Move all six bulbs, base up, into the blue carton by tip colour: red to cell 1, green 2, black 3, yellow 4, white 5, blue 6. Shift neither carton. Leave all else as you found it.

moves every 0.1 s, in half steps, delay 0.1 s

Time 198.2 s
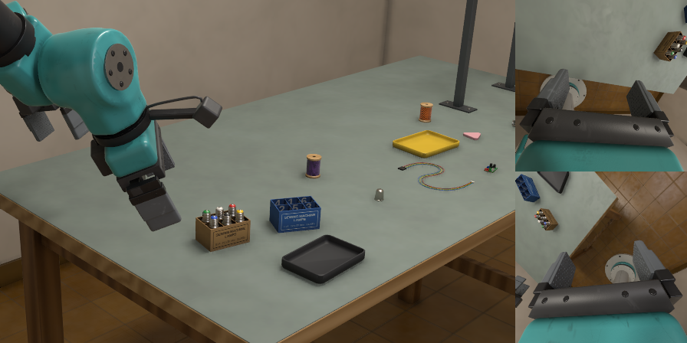C523 R478608492537588530516526405094 L423632601539592507576472442094

hold
L506498498
L516496496502498500500
L534492490504496500500
L554486484508494502500
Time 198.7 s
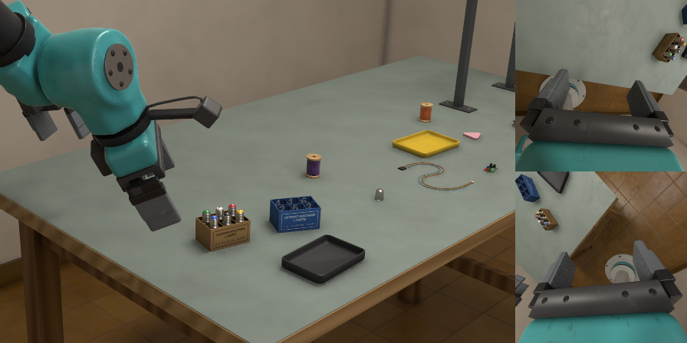C523 R478608492537588530516526405094 L426631600539592509577473442094

L572484481510492502500
L586488477514490502500
L592492475518488502500
L594496475520486502500
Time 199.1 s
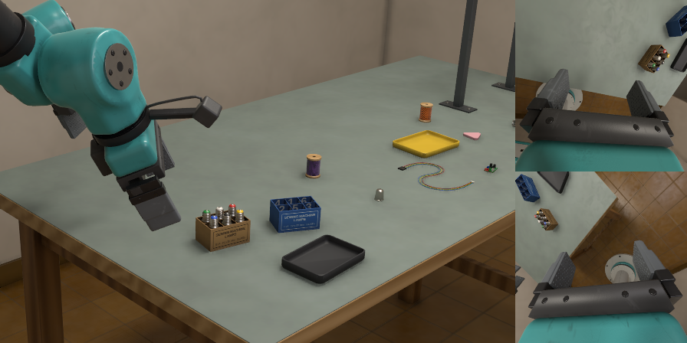C523 R478608492537588530515526405094 L442628596536591519581479445094

L594502477520484502500
L592510477520484502500
L590516477522484502500
L588522477522484502500
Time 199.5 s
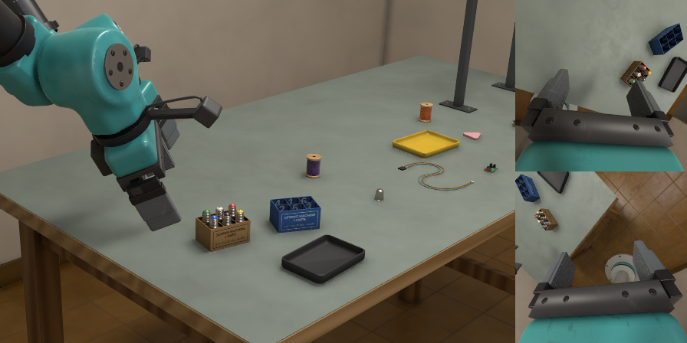C523 R478608492537588530515526405094 L460629591532588534587488452094

L590528477520486502500
L588532477518486502500
L580534479516488502500
L568534481514492500500
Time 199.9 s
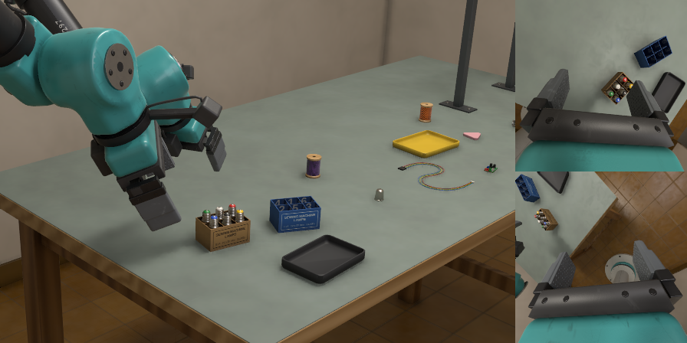C523 R478608492537588530515526405094 L482636586524582552592497462094

L552528486510494500500
L534520492
L520510496
L510506498502500498500
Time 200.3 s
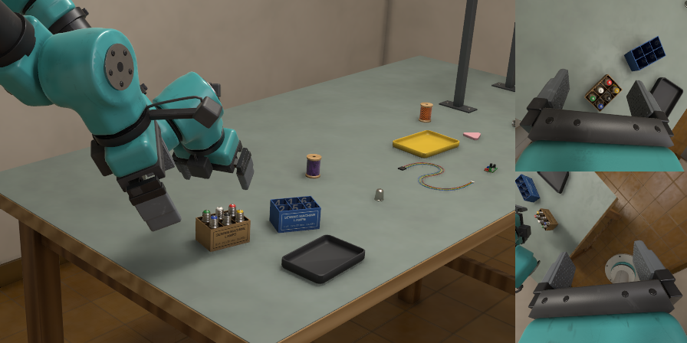C523 R478608492537588530515526405094 L492641583521579557594500465094

hold
L502500500500500500500
hold
L500500500
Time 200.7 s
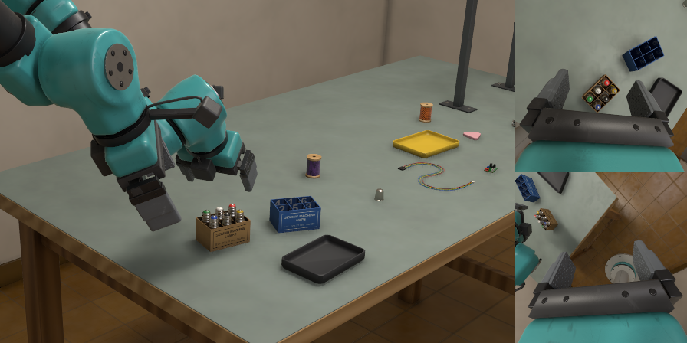C523 R478608492537588530515526405094 L493641583521579558594500465094

hold
hold
L506504504498496500460
L514512508494492502460
L520522512488486504460
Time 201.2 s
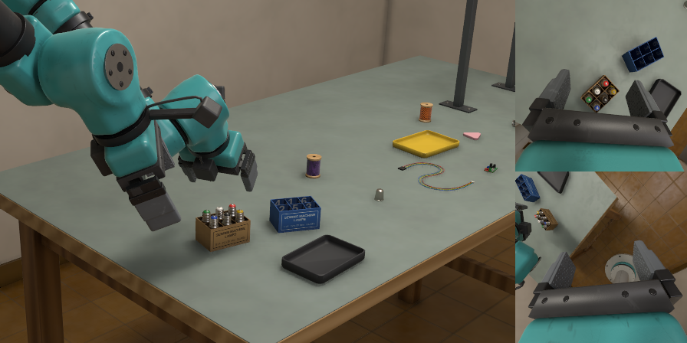C523 R478608492536588530515526405094 L493642583520580557594500467086

L524530514484482506460
L516530510486486504460
L508524504492494502460
L504514502
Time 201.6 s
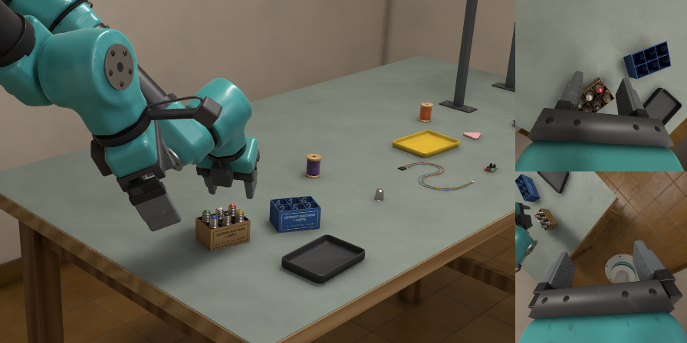C523 R478608492537588530516526405094 L497648586512586550597500477050

L502508500
hold
hold
hold
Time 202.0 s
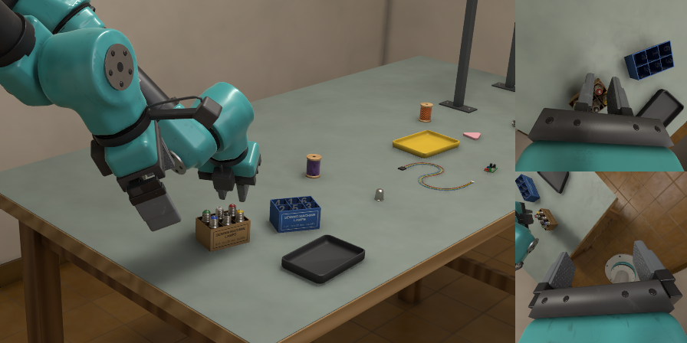C523 R478608492536588530515526405094 L498649586512586550597500477023

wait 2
L500510498
L500520498
L500524500
L500520500
L500512500
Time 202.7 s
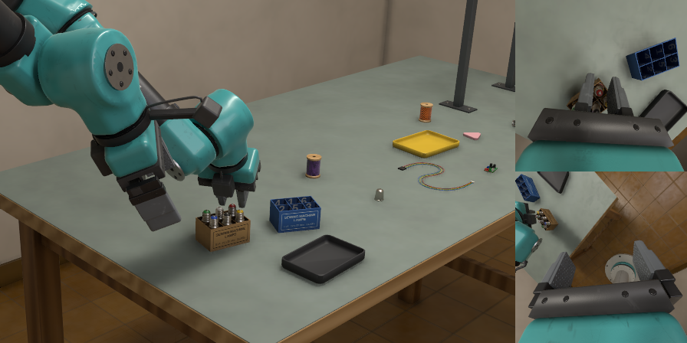C523 R478608492537588530515526405094 L498653586512586550597500477023

hold
hold
hold
L500500500500500500486
hold
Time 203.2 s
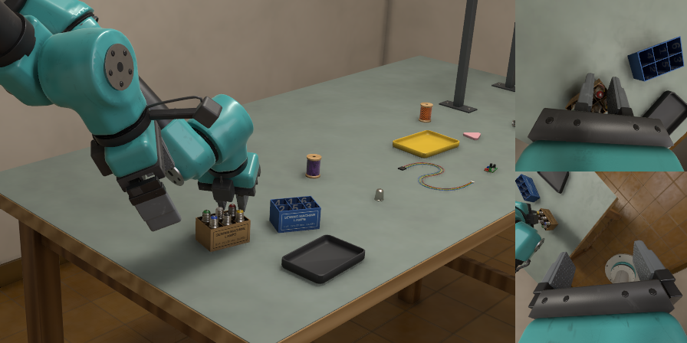C523 R478608492536588530515526405094 L498654586512586550597500477023

hold
hold
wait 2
L500496500500500500496
L500486500500500500504
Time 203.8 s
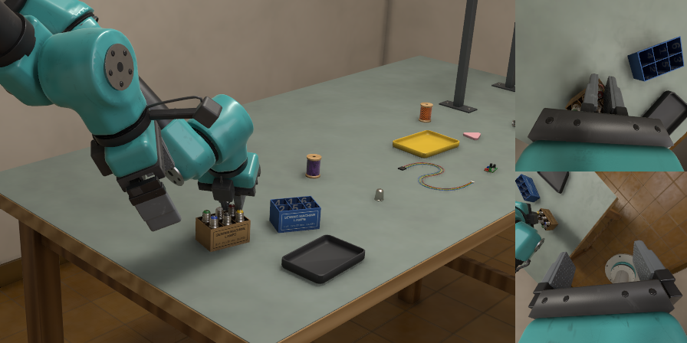C523 R478608492536588530515526405094 L498654586512586550597500477013

L500466500
L500442500
L504428502500502500500
L514428506500506500500
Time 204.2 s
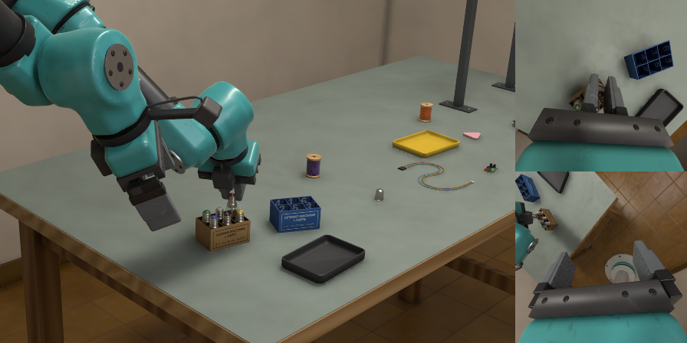C523 R478608492536588530515526405094 L498647586512586550597500477013

L532440518500512500500
L556464530500516500500
L572484539500520500500
L580494543502524500500
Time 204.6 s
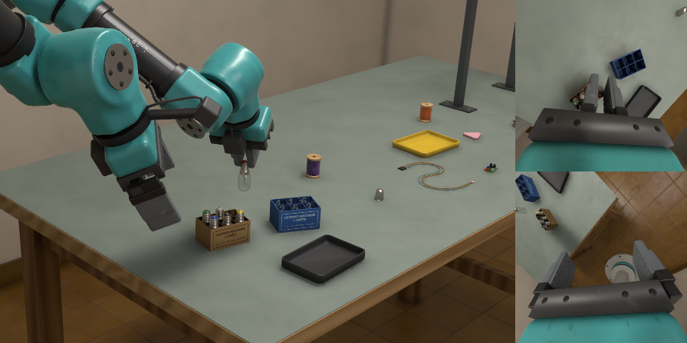C523 R478608492537588530516526405094 L505634589516586548595500469013

L578502541502522498500
L572512537502518498500
L554518528500512498500
L530524516500506500500
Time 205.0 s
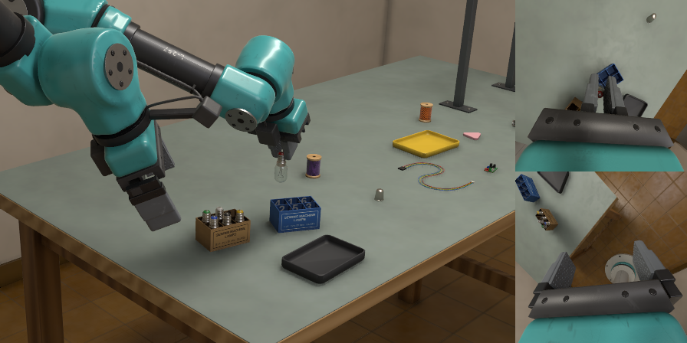C523 R478608492537588530515526405094 L521635598523586546589500455013

L512518506
L506512502502502500500
L502504502
hold
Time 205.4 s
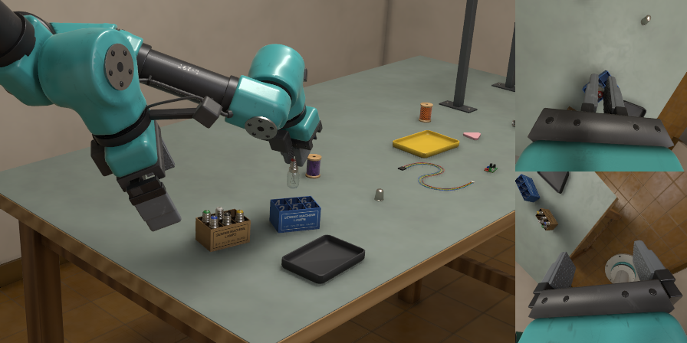C523 R478608492537588530515526405094 L525638600524586545588500452013

hold
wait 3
L502508498
L502520498
L502530498
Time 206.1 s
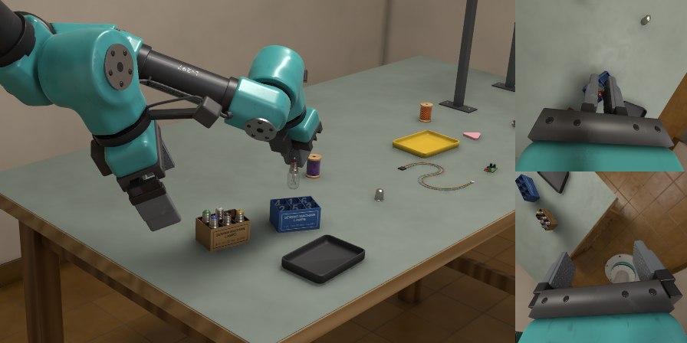C523 R478608492536588530515526405094 L526639600525586545588500452013

L502534500
L502536500
L500534500
L500534500
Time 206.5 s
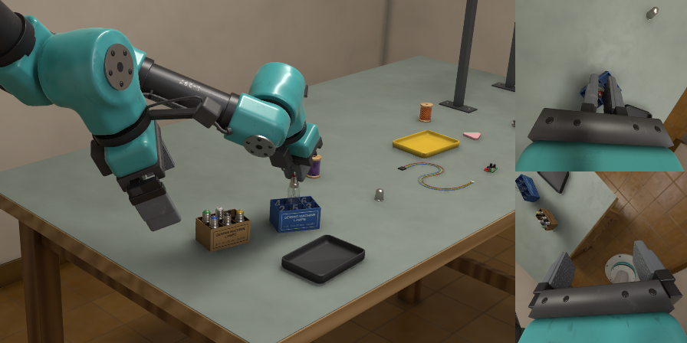C523 R478608492536588530515526405094 L526646600524586545588500452013

L500536500
L500530498
L500518498
hold
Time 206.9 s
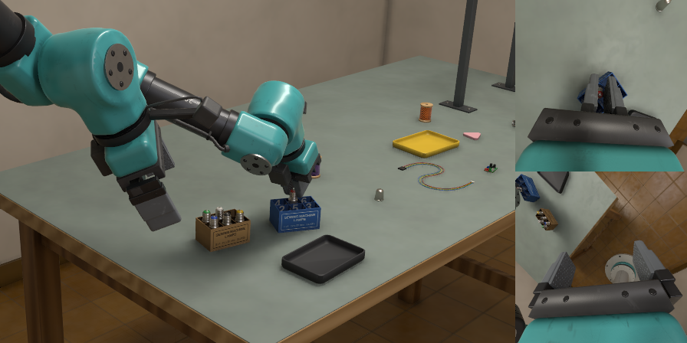C523 R478608492536588530515526405094 L526654600524586545588500452013

hold
L500502500500500500510
hold
hold
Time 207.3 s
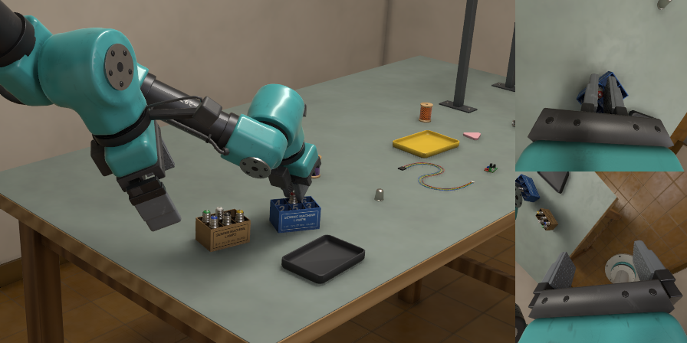C523 R478608492536588530515526405094 L526654600525586545588500452015

hold
L500496502
L500488500
L498478500
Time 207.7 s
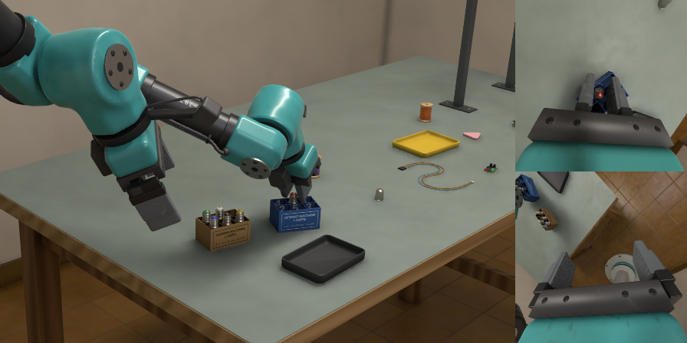C523 R478608492536588530515526405094 L526654600524586545588500452023

L488462494500498500500
L474452486500494500500
L454464474500490500500
L434484465498486500500
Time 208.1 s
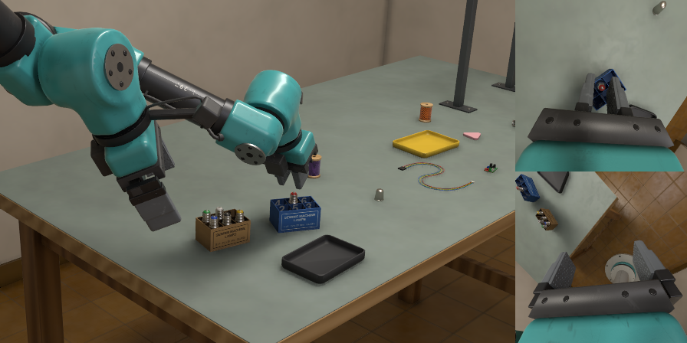C523 R478608492536588530516526405094 L523647598524586546589500454023

L422494459498484500500
L418498455500482500500
L416502455500480500500
L416502455498482502500
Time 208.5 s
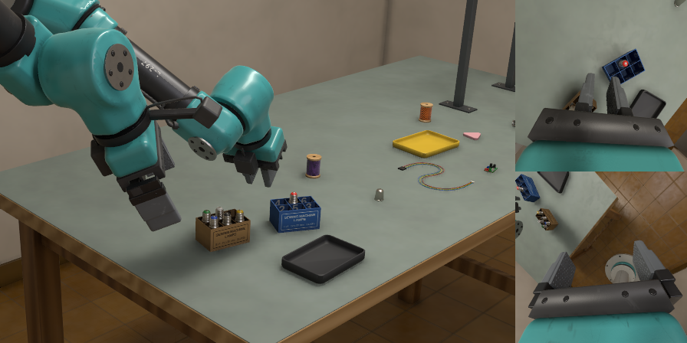C523 R478608492536588530515526405094 L507644590519585548593499464023

L422506457498484502500
L430514463500486502500
L452520476
L476522486500496500500
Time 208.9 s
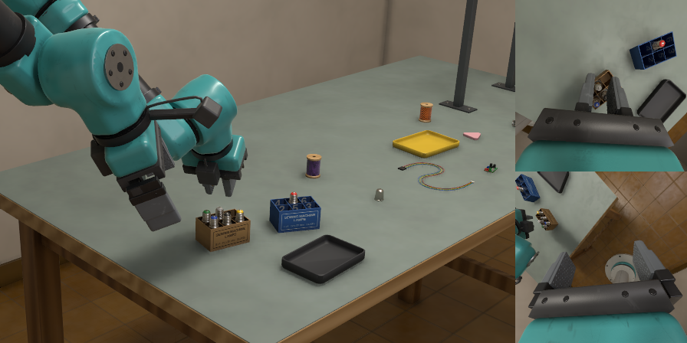C523 R478608492536588530516526405094 L490646581513586550597500476023

L492518494
L498510498
L500504500
hold
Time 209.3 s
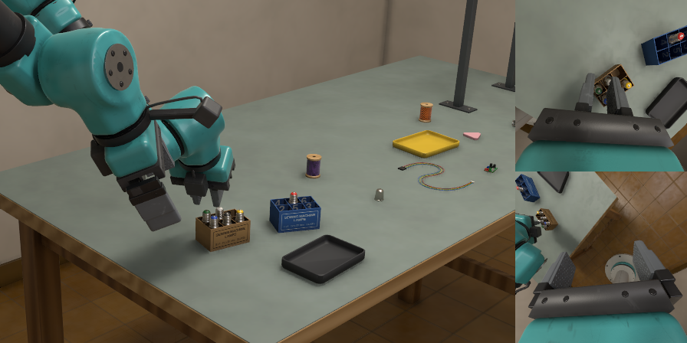C523 R478608492536588530516526405094 L487649579512585550597500477023

hold
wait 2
L500508498
L500516498
L500518500
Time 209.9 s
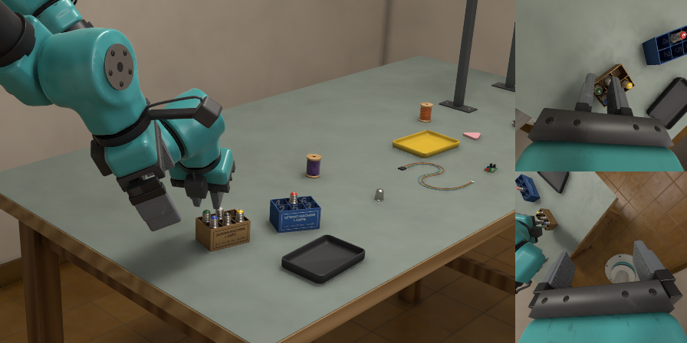C523 R478608492536588530515526405094 L487650579512586550597500478023

L500516500
L500510500
hold
hold
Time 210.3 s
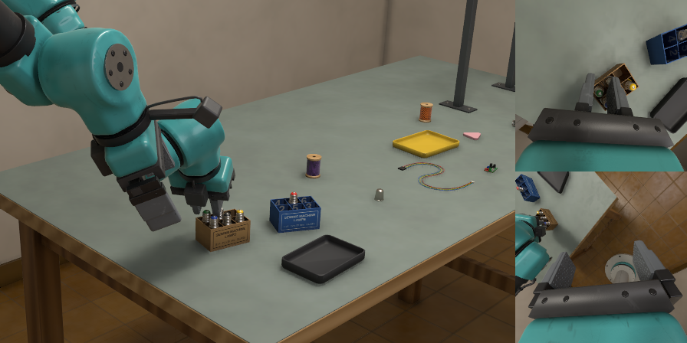C523 R478608492536588530516526405094 L487653579512586550597500477023

hold
L500500500500500500487
hold
hold
L500500500500500500495
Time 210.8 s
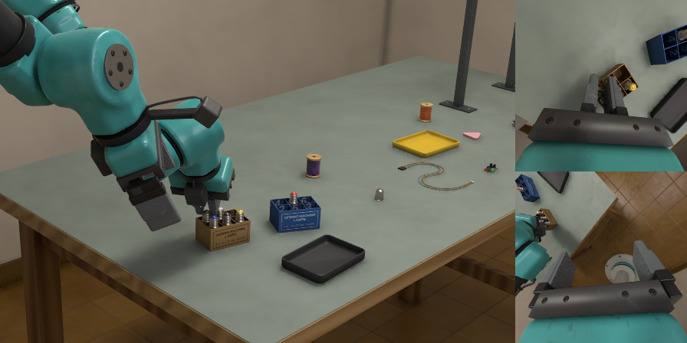C523 R478608492536588530515526405094 L487653579512586550597500477013

L500494500
L500482500
L500460500
L500434500
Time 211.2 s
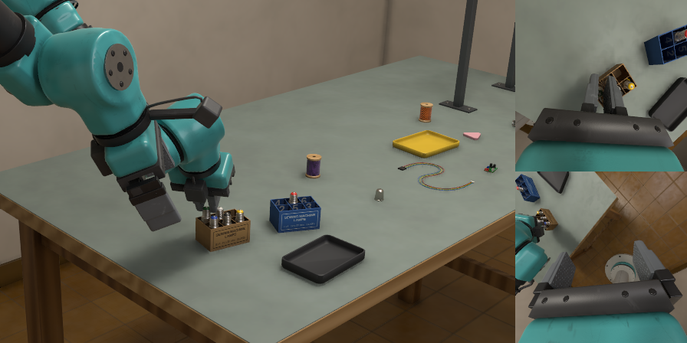C523 R478608492536588530515526405094 L487651579512586550597500477012

L508424502500502500500
L524428510500508500500
L546448518500512502500
L572470529500518500500
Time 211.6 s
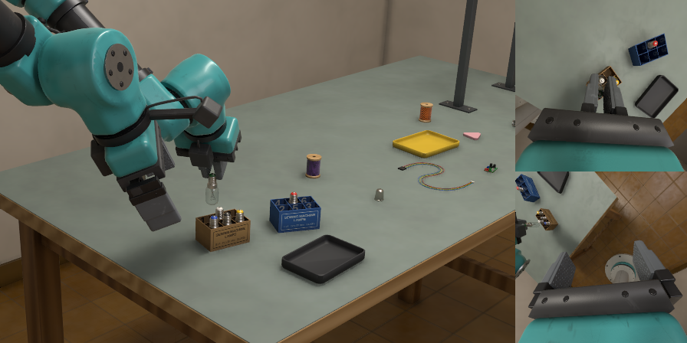C523 R478608492537588530516526405094 L491635580514586550596500474012

L588490535500522500500
L594496537502522500500
L590504533502520498500
L584512533502518498500
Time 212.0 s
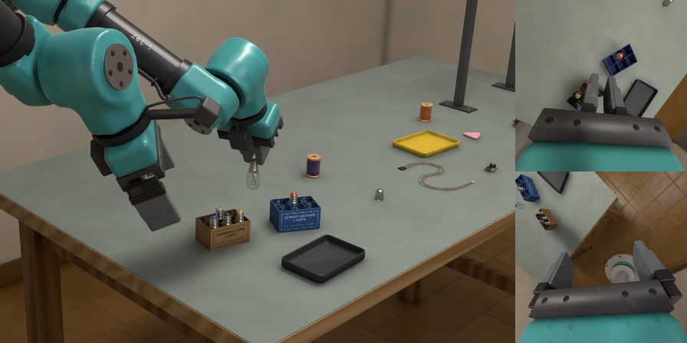C523 R478608492537588530515526405094 L510633587520586547591501459012

L564518527502512498500
L538522514500508498500
L516518506
L506514502
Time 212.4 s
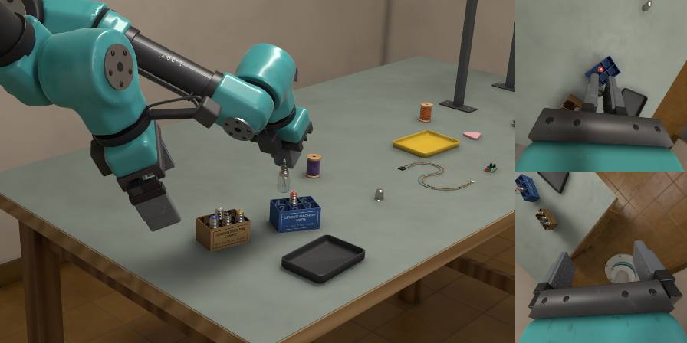C523 R478608492537588530515526405094 L521637592525586545588500452012

hold
hold
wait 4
L500510500
L500520500
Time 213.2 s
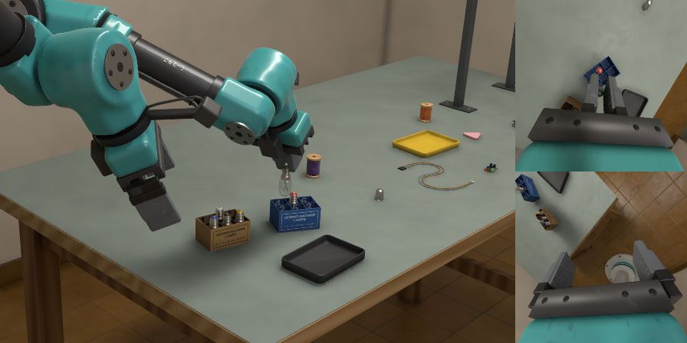C523 R478608492536588530515526405094 L521638592525586545588500452012

L500530500
L500534500
L500536500
L500534500
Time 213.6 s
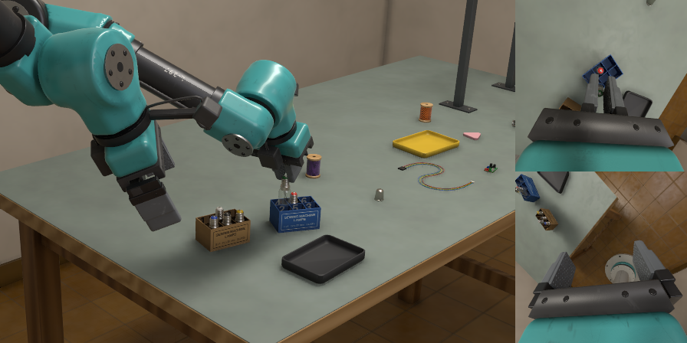C523 R478608492536588530515526405094 L521644592525586545588500452012

L500536500
L500536500
L500528500
L500516500
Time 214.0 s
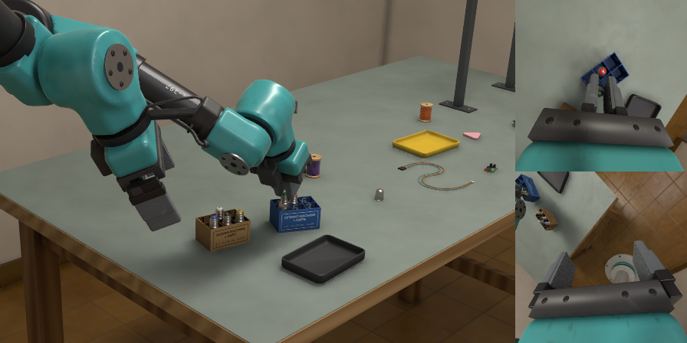C523 R478608492536588530515526405094 L521651592525586545588500452012

L500508500
hold
hold
L500502500500500500510
hold
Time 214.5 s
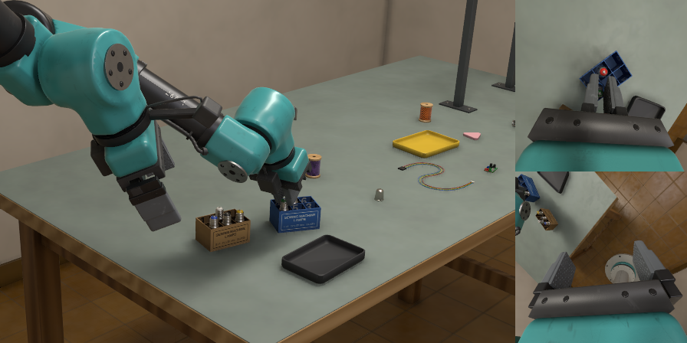C523 R478608492536588530515526405094 L521653592525586545588500452012

hold
hold
L500494500
L500486500
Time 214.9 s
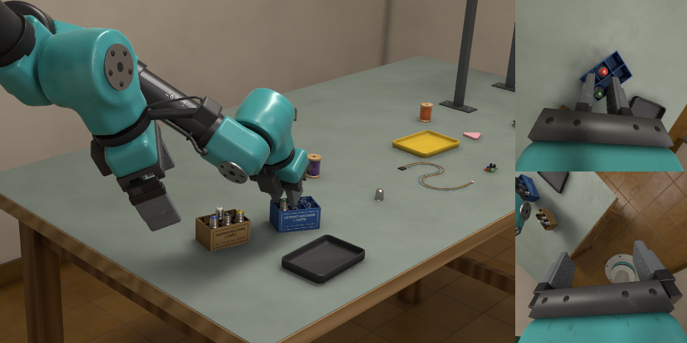C523 R478608492536588530515526405094 L521654592525586545588500452022

L494472496502498500500
L484458490504494500500
L466460480508488498500
L444474468514482494500
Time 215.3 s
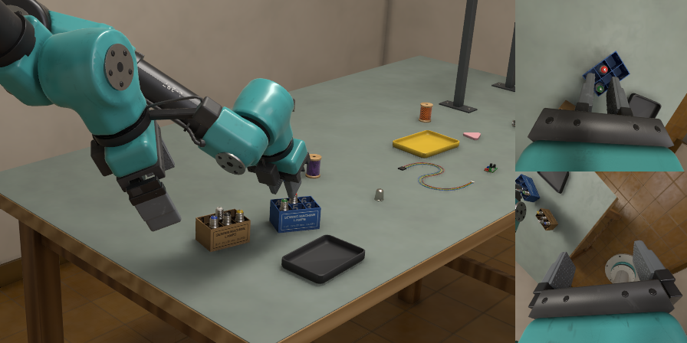C523 R478608492536588530515526405094 L520648591524585547589500454022

L430488459516478494500
L426494455518476494500
L430502459516478494500
L438512463514482494500
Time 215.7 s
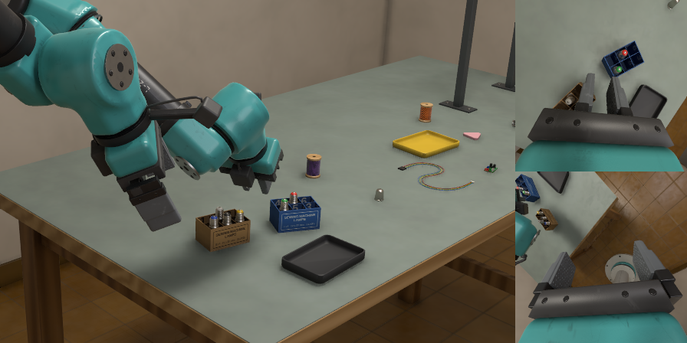C523 R478608492536588530515526405094 L506644583520577560595501468022

L454518474510486496500
L474520484
L490516494
L498512498
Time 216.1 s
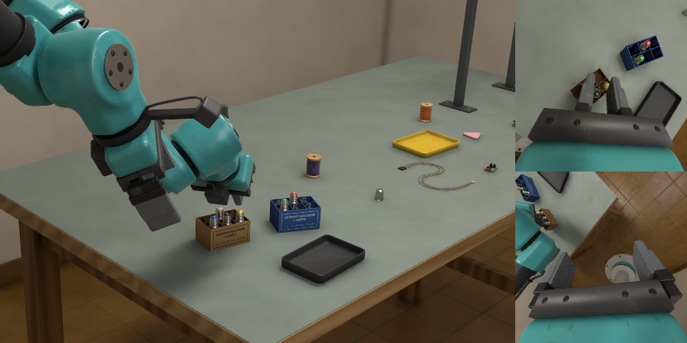C523 R478608492536588530516526405094 L496647577517572568597499477022

L500506500
hold
hold
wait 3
L500510498
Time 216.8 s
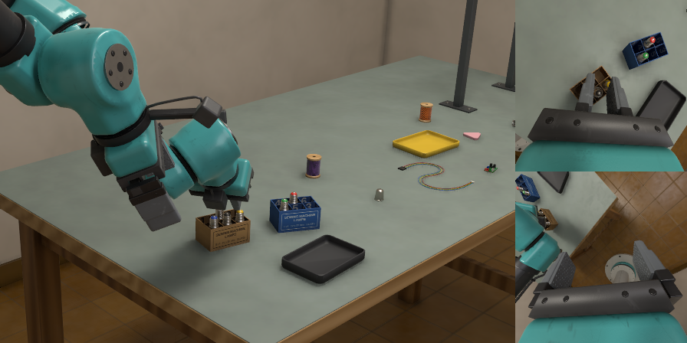C523 R478608492536588530515526405094 L496648577516572567597500477022

L500518498
L500520500
L500518500
hold
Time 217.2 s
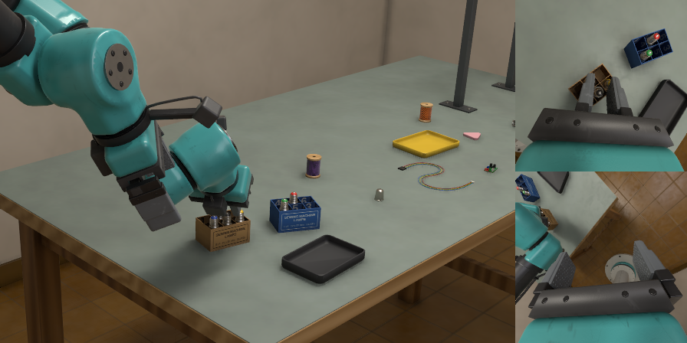C523 R478608492537588530515526405094 L496652577516572567597500477022

hold
hold
L500500500500500500487
hold
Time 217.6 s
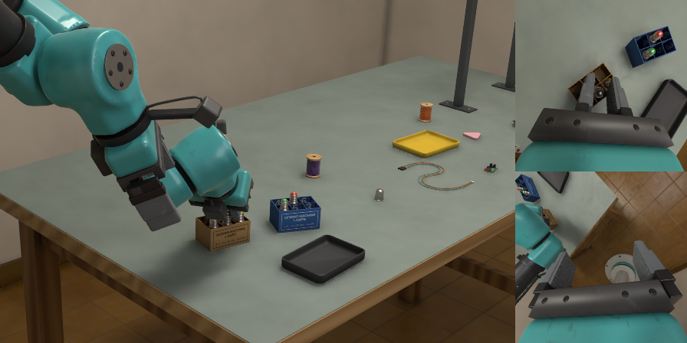C523 R478608492536588530516526405094 L496653577516572567597500477022

hold
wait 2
L500500500500500500496
L500496500500500500504
L500486500
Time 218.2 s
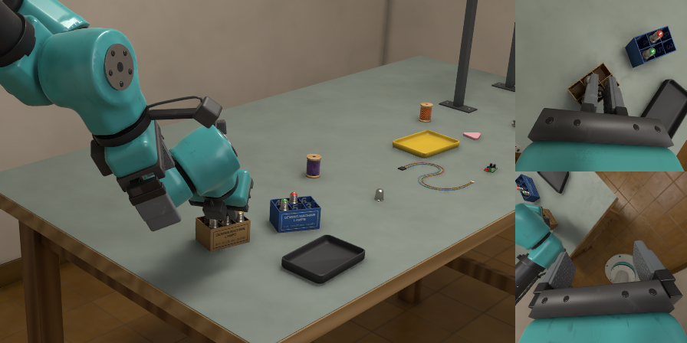C523 R478608492536588530515526405094 L496653577516572567597500477013

L500466500
L500442500
L506430502
L514428506500504500500
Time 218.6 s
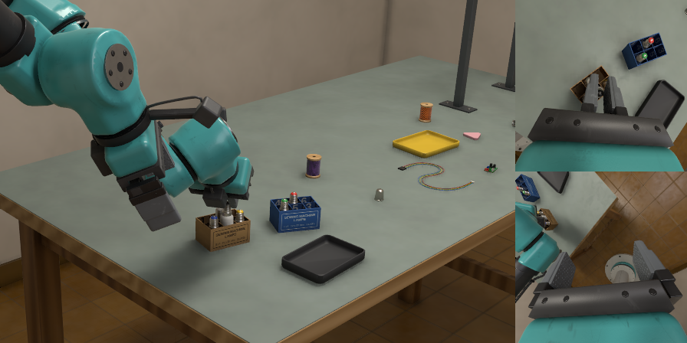C523 R478608492536588530515526405094 L496646577516572567597500477013

L532442518500508500500
L558462530502512500500
L574484537502516500500
L582494541500518500500
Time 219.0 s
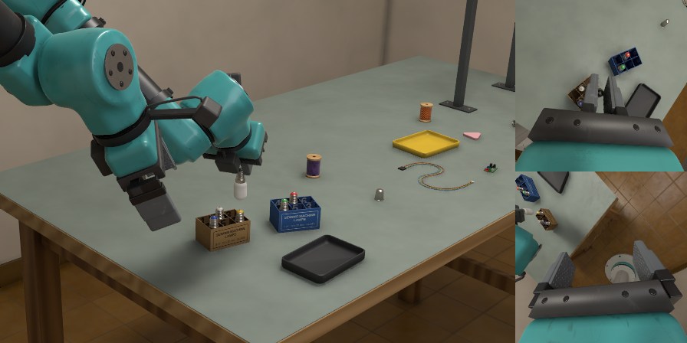C523 R478608492537588530516526405094 L503633580520572566596500472013

L584498543500520500500
L584502541500520498500
L580506539500516498500
L572514535502514498500
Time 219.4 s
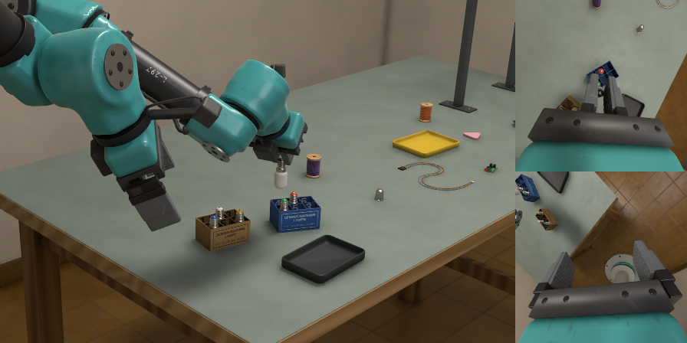C523 R478608492537588530515526405094 L521632589528573563591500459013

L554520528502510498500
L530520516
L514518504500502500500
L506512502
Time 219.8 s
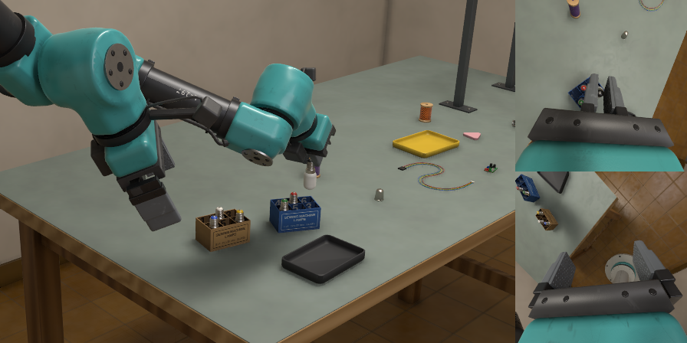C523 R478608492537588530515526405094 L532636595533572561588500453013

L502506502
L500502500
hold
hold
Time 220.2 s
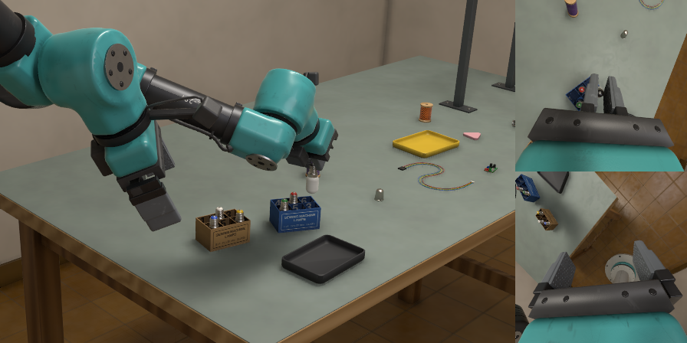C523 R478608492537588530515526405094 L533637595533572561588500452013

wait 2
L500510500
L500520500
L500530500
L502534500
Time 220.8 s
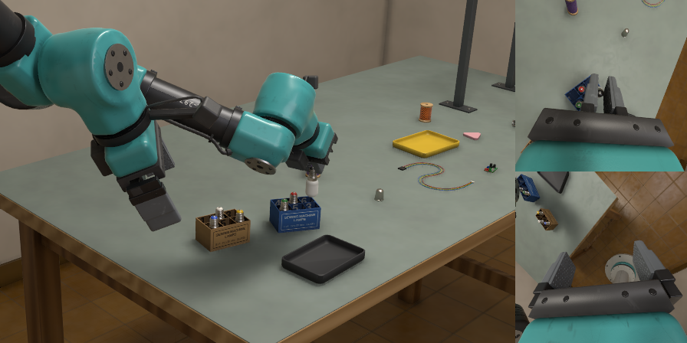C523 R478608492536588530515526405094 L533639595533572561588500452013

L502536500
L500534500
L500536500
L500538500
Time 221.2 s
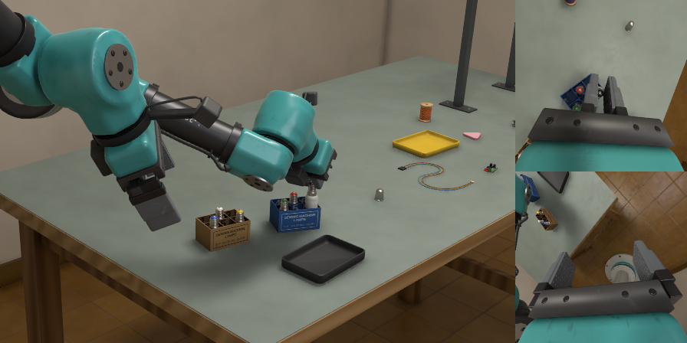C523 R478608492536588530515526405094 L533647595533572561588500452013

L500528500
L500516500
L500508500
hold
